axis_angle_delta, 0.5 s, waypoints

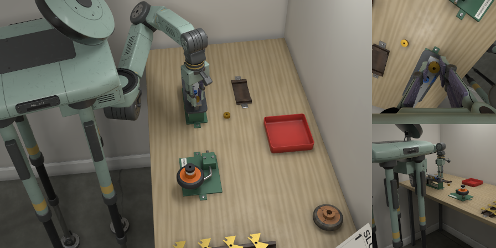R 481 -42 131, 0 0 -100, -96 -28 0, 24. Base. Camera 122 -1267 1337, 17 67 -72, 96 -29 -4

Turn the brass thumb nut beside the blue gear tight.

position: -0.1 0.1 -0.1; rotation: 0.00 0.00 -1.00 64.6; gripper: 1.4
base: 0.0 0.0 0.0
